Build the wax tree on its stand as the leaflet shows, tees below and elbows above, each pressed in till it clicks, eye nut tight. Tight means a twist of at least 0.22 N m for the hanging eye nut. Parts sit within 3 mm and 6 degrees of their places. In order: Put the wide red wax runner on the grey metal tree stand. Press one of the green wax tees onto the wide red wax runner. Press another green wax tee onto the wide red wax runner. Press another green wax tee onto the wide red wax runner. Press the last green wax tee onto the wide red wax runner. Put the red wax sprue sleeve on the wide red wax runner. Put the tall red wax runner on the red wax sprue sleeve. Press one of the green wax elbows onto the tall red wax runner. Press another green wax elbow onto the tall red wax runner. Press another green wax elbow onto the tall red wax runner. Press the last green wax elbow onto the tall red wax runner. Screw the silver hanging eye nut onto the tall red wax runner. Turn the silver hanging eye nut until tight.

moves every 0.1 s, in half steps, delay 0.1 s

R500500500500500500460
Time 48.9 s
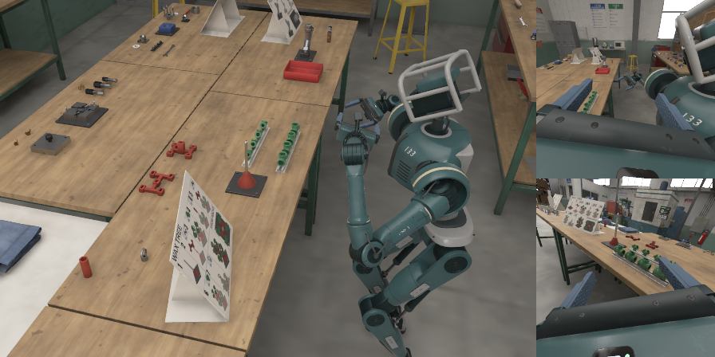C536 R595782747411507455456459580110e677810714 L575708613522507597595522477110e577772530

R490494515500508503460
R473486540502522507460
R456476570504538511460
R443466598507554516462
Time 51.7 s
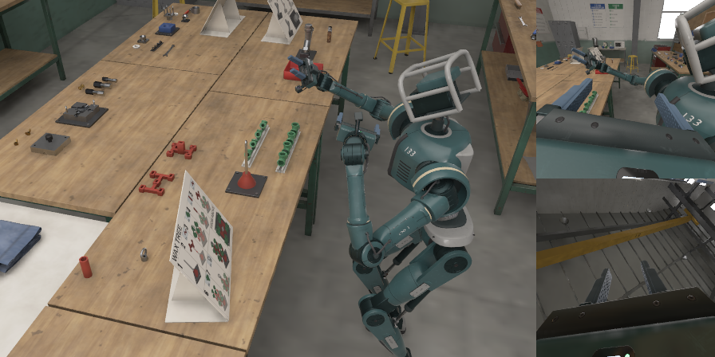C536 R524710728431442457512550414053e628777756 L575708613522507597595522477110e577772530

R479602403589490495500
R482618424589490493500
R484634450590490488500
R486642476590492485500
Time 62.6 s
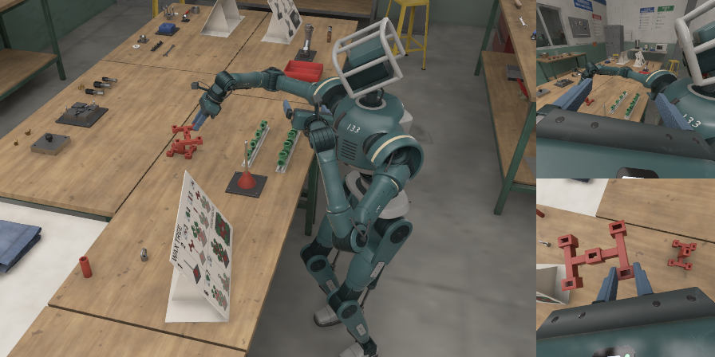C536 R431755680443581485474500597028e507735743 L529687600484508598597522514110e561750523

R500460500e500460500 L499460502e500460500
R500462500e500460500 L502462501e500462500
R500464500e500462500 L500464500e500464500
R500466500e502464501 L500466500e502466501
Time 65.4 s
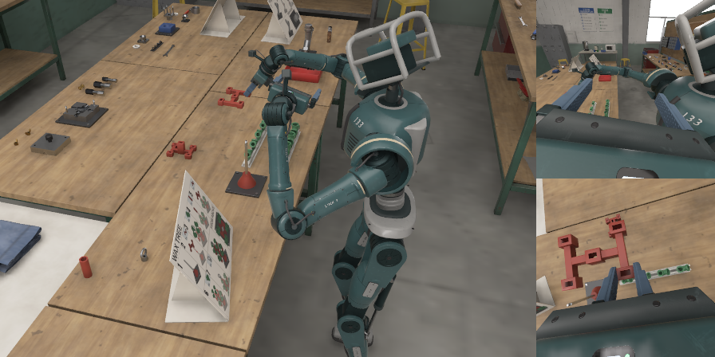C536 R480740722443581515525500597028e578719740 L526672604535507594591522465110e517735521

hold
hold
hold
hold
R505508481
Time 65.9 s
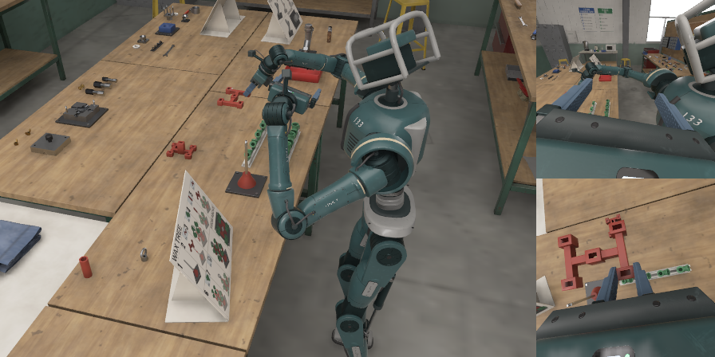C536 R480740722443581515525500597028e578719740 L526672604534507594591522465110e517735521

R511516458
R519528430
R522536410
R527540398498500499500
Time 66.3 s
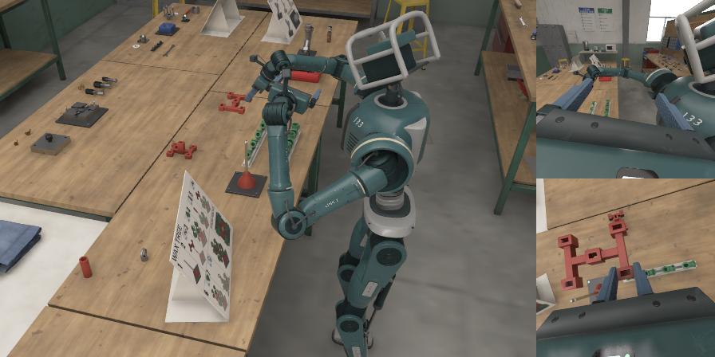C536 R482744714443581515525500597028e577721740 L526672604534507594591522465110e517735521

R527540398
R525538407
R521530421
R512518450498498499500
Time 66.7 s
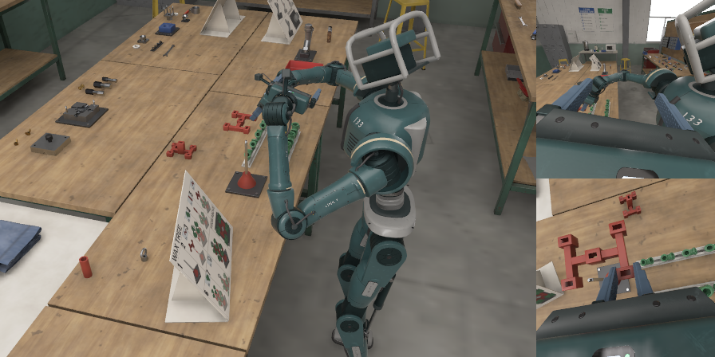C536 R488752692443581515526500597028e570726736 L526672604534507594591522465110e517735521

R505508478
R502504494
hold
hold
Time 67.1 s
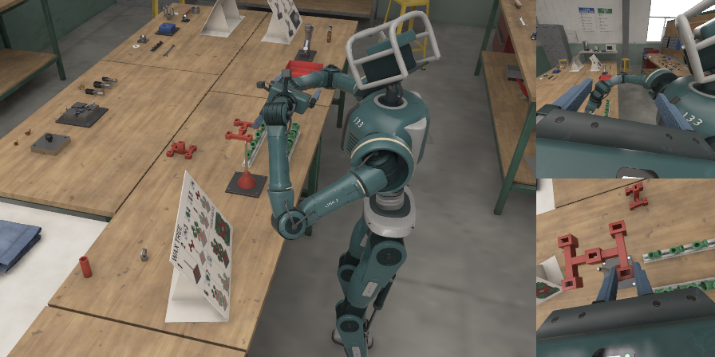C536 R489755685444581514525500597028e566728734 L526672604534507594591522465110e517735521

hold
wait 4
R499500502
hold
hold
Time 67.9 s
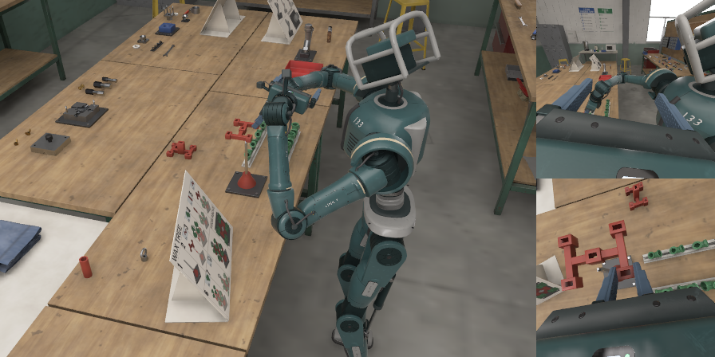C536 R489755685444581514525500597028e566728734 L526672604534507594591522465110e517735521

hold
R507500488
R515502479500500503500
R515510479
R510520485
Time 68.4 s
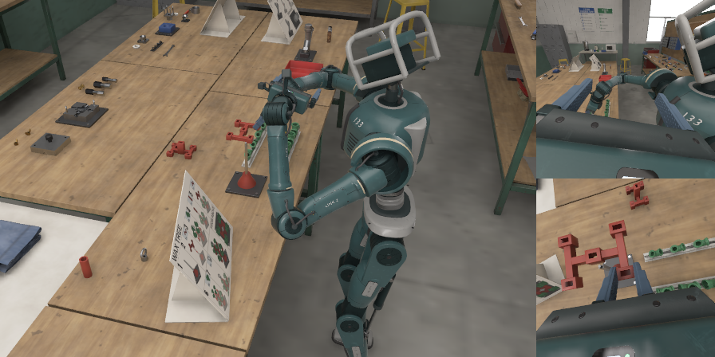C536 R491755683443581514525500597028e566729734 L526672604534507594591522465110e517735521

R505528491
R503530497
R500528500
R500530500e506504502
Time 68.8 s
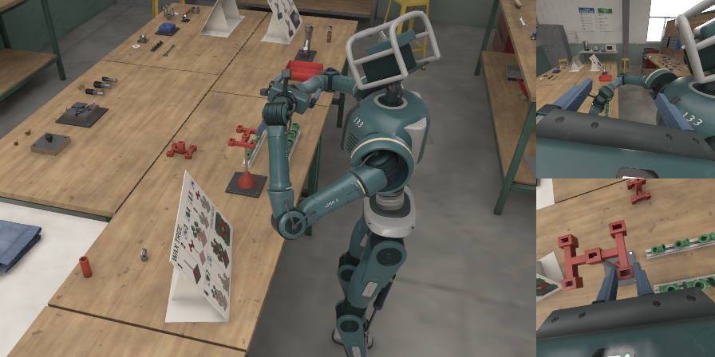C536 R492761681443581514525501597028e566731733 L526672604534507594591522465110e517735521

R499540502
R499552502
R499568502
R499578502
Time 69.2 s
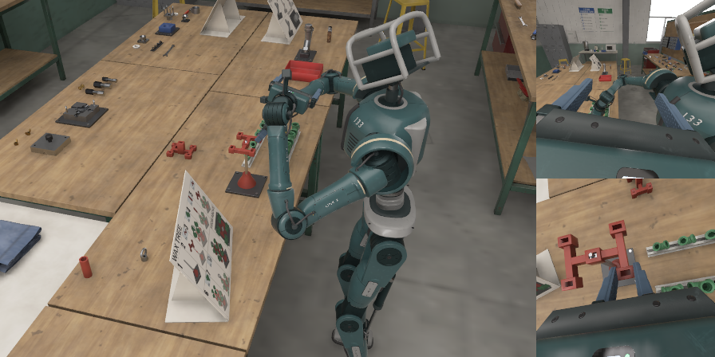C536 R492770681443581514524501597028e568734733 L526672604534507594591522465110e517735521

R497582503
R497582503
R497578503
R497570503e503522490
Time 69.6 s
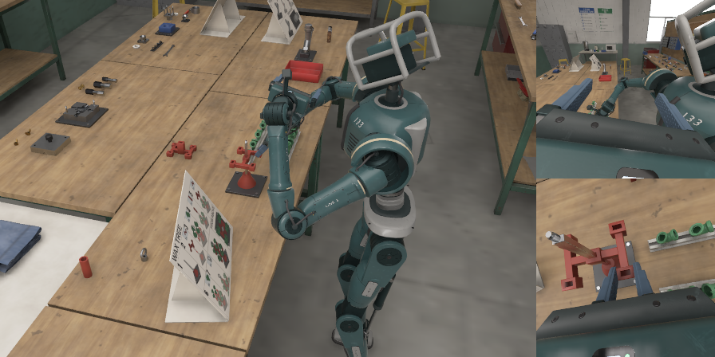C536 R492785681442581514524500597028e570740732 L527672604534507594591522465110e517735521

R497552503e499514492
R497534503
R497516503
R497504503
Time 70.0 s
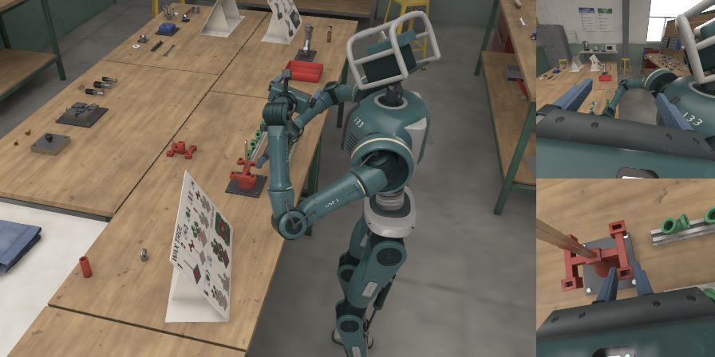C536 R492800681443581514524501597028e571744731 L526672604534507594591522465110e517735521

hold
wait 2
R497500503502502501525
hold
hold
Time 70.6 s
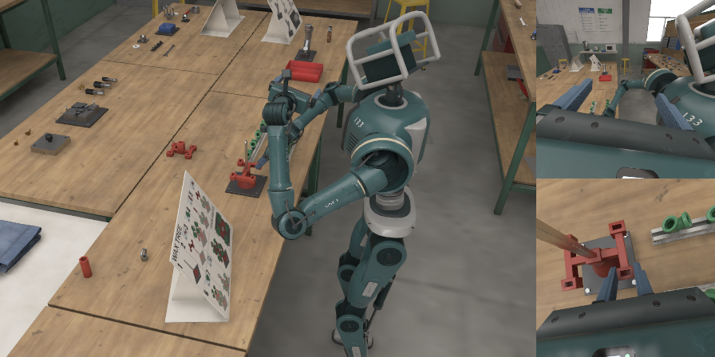C536 R492800681442580514524500597029e571745731 L526672604534507594591522465110e517735521

hold
hold
hold
R504490498
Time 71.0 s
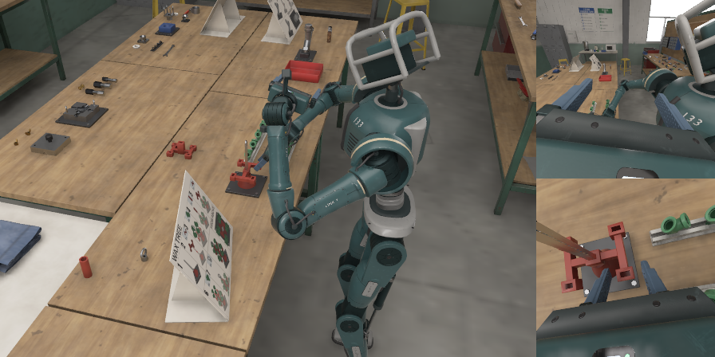C536 R492800681442580514524500597053e571745730 L526672604534507594591522465110e517735521

R511474496
R524460499498500493500
R537454505496500483500
R551464526494500469500
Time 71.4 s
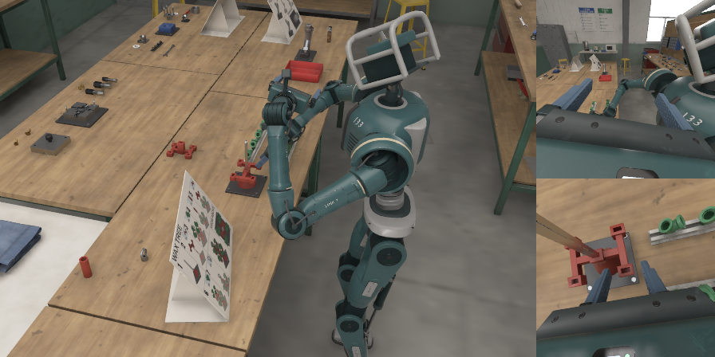C536 R494795681444581514524500597053e572743732 L526672604534507594591522465110e517735521

R564482555490500453500
R572504577486500445500
R567524586484500443500
R554530576488502451500
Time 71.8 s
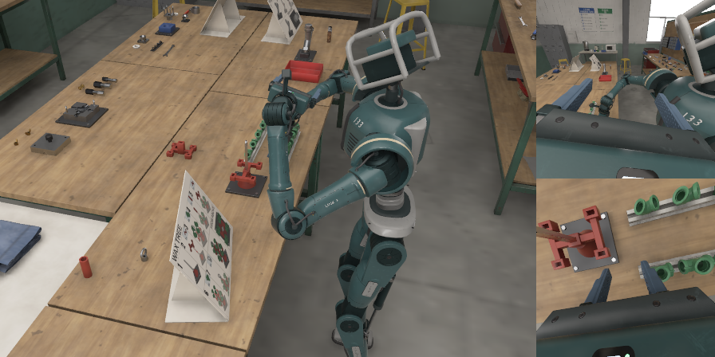C536 R508791691471596508525500597053e579733738 L526672604534507594591522465110e517735521

R538526554491502464500
R522518531494500479500
hold
R502502504500500497500
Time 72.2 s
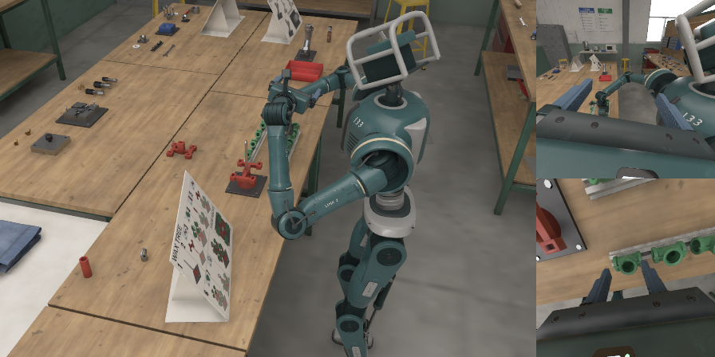C536 R517797703498600500525501597053e583731740 L526672604534507594591522465110e517735521

R500500500
hold
hold
hold
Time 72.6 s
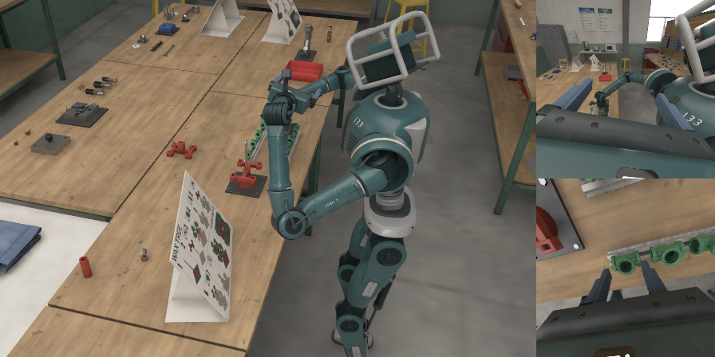C536 R517797704500600499525501597053e582731740 L526672604534507594591522465110e517735521

R501516498502500501518
R503534500503498500500
R503548500503498500500
R500552500
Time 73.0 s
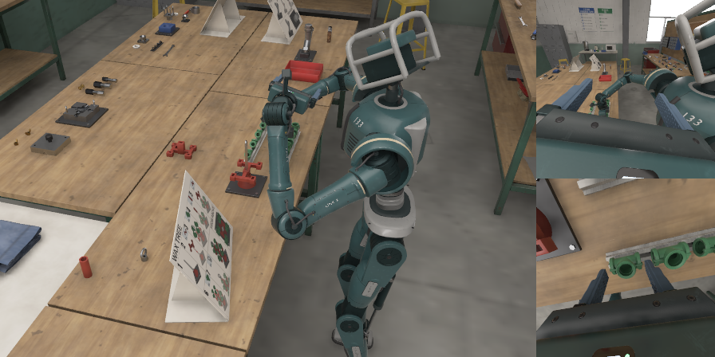C536 R517800704500600501525500597065e582732739 L526672604534507594591522465110e517735521

R500548500
R502540501
R500522500
hold
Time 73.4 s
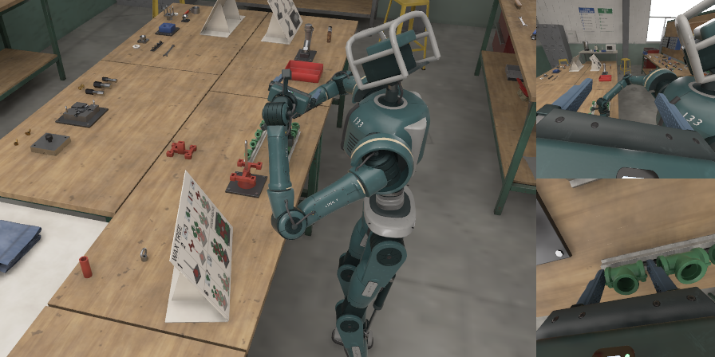C536 R517811704500600501524499597071e581736738 L526672604534507594591522465110e517735521

hold
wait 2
R500500500500500500460
R500500500500500500460
R500500500500500500460
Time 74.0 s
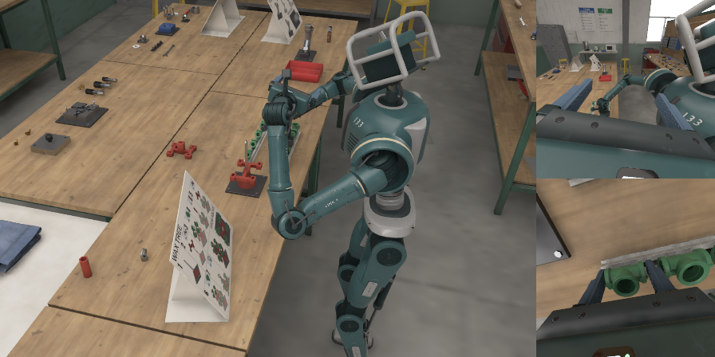C536 R517812704500600501524499597067e581736738 L526672604534507594591522465110e517735521

R500500500500500500460
R500500500500500500490
R500500500500500500490
R500486500500500500490e497488503
R500464500
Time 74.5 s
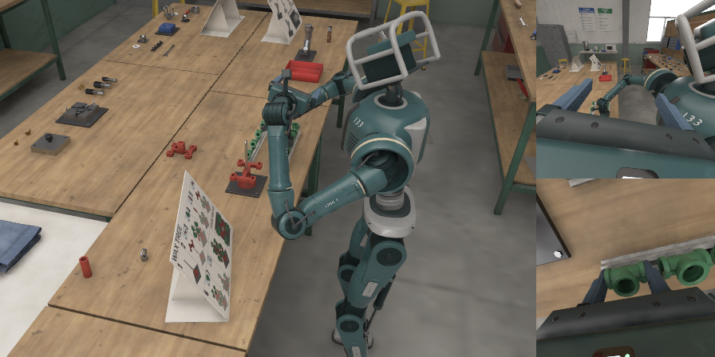C536 R517811704500600501524499597058e581736738 L526672604534507594591522465110e517735521

R487446500
R464434499
R434432498
R410440493
